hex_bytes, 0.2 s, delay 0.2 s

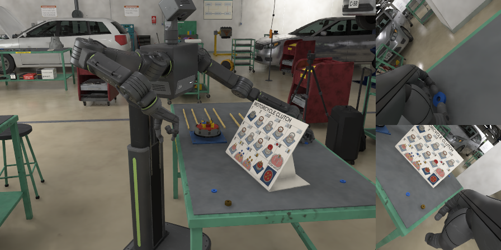R -66 366 985, 0 100 0, 90 0 43, 15, tips 13 20 104, 13 58 105, 5 36 62, -8 34 55, -18 33 50. L 643 661 1687, 0 100 1, -98 0 -20, 9, tips 14 -24 90, 15 -54 91, 5 -37 59, -9 -34 53, -18 -33 48. Base. Camera 1504, 0 31 95, 100 0 0

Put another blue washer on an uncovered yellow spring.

800800800800800800D148008008008008008008008008008008008008008008007FC7FE7B0800800800FFF7FF7E97FC8008047F3800800800800800800800800800800800800
